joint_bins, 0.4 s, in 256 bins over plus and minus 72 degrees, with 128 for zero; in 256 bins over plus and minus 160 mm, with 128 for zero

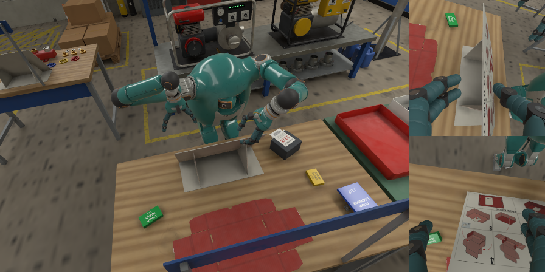R joints -6 106 71 126 128 -112 -35, 280 -341 1091, 0 -1 -100, 1 100 -1, 126, tips 0 -75 146, 12 74 147, -12 74 147. L joints 120 24 -45 54 -68 98 -120, 499 -134 1128, -30 -54 -79, -95 19 23, 46, tips 0 32 146, 12 -31 147, -12 -31 147. Torso joints 409. Base. Camera 1035 -473 1812, -65 21 -73, 39 92 -8

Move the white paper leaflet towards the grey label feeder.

128 128 128 128 128 128 128 255 128 128 128 128 128 128 128 128 128 128 128 128 128 128 128 128 92 128 128 128 128 128 128 128 128 128 128 114 88 129
